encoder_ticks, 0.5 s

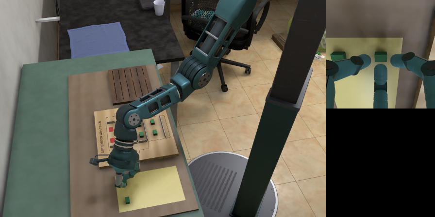R joints -64 29 59 26 -57 136, 268 480 43, 0 0 -100, 16 -99 0, 20, tips 0 -25 152, 22 13 152, 3 -2 143. Torso joints 766. Base. Camera -134 980 1016, 33 -62 -71, -89 -46 0
1320,2379,2715,2348,1405,3597,20,0,-25,152,22,13,152,3,-2,143,766,0,0,2048

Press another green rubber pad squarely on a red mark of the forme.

1321,2383,2668,2366,1445,3570,20,0,-25,153,22,13,152,4,-2,143,766,0,0,2048
